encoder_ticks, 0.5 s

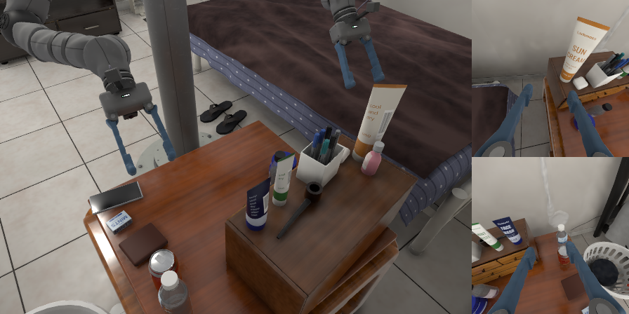R joints 26 35 -36 98 24 -59 57, 694 -252 319, 84 5 -54, 6 -100 0, 68. L joints 54 64 -80 103 34 -44 -104, 641 358 320, 77 -7 -64, -9 -100 -1, 77. Camera 1197 -306 812, -63 31 -71, 43 90 1
2341,2442,1637,3160,2323,1379,2699,68,2665,2780,1140,3224,2436,1544,864,77

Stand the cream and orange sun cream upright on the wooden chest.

2341,2441,1637,3160,2322,1377,2700,68,2666,2793,1140,3231,2442,1551,859,77
